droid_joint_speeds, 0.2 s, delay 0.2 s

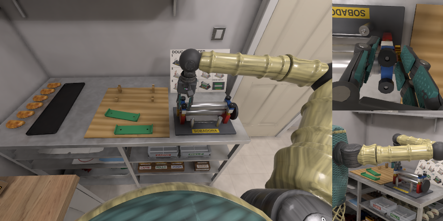R joints 106 66 81 127 -82 -90 -86, 573 -278 1027, 0 0 -100, 53 85 0, 38. Torso joints 642. Base. Head -19 45. Camera 127 -27 1492, 66 -23 -71, -32 -95 0

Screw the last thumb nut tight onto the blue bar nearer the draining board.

[-0.01, 0.00, 0.01, 0.00, -0.01, 0.00, -1.92, 0.66, 0.002, 0.000, 0.000, 0.00, 0.00, 0.00]
